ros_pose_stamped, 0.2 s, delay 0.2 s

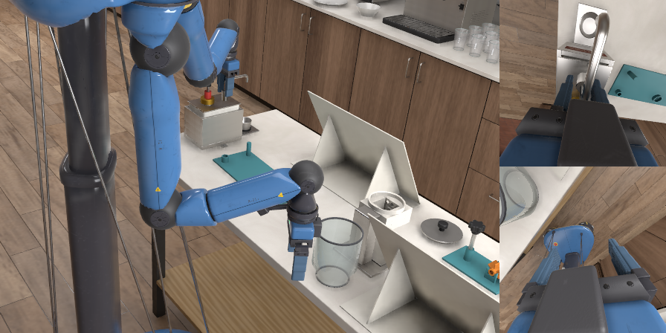R 390 -214 163, 0 0 -100, 0 -100 0, 94. L 213 732 179, 0 0 -100, 58 -82 0, 37. Base. Camera 200 -1380 1067, 5 87 -49, 100 -2 6
right_pose: {position: {x: 0.3898, y: -0.2141, z: 0.1632}, orientation: {x: -1.000, y: -0.001, z: -0.002, w: 0.001}}
right_gripper: {position: 0.0940}
left_pose: {position: {x: 0.2131, y: 0.7323, z: 0.1785}, orientation: {x: 0.953, y: 0.303, z: 0.001, w: 0.001}}
left_gripper: {position: 0.0365}
base: {forward: 0.0000, left: 0.0000, turn_left: 0.000}

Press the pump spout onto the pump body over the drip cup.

right_pose: {position: {x: 0.3897, y: -0.2143, z: 0.1630}, orientation: {x: -1.000, y: -0.001, z: -0.001, w: 0.001}}
left_pose: {position: {x: 0.2138, y: 0.7320, z: 0.2286}, orientation: {x: 0.953, y: 0.303, z: 0.001, w: 0.001}}
base: {forward: 0.0001, left: -0.0001, turn_left: 0.000}
